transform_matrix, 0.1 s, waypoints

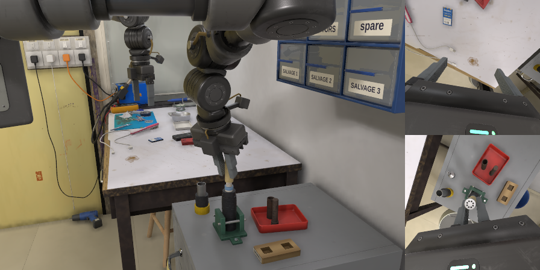R 502 -186 159, 32 12 -94, 34 -94 0, 18. L 541 344 238, 0 0 -100, 0 -100 0, 110. Base. Camera 72 -749 460, 52 80 -29, 83 -55 -3
right matrix: 0.885 0.338 0.320 0.502 0.318 -0.941 0.116 -0.186 0.340 -0.001 -0.940 0.159; gripper: 0.018
left matrix: 1.000 0.000 -0.001 0.541 0.000 -1.000 -0.001 0.344 -0.001 0.001 -1.000 0.238; gripper: 0.110
base: 0.000 0.000 0.000

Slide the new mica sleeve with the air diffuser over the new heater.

right matrix: 0.887 0.334 0.319 0.502 0.313 -0.943 0.116 -0.186 0.340 -0.003 -0.941 0.151; gripper: 0.012
left matrix: 1.000 0.000 0.000 0.541 0.000 -1.000 -0.001 0.344 0.000 0.001 -1.000 0.238
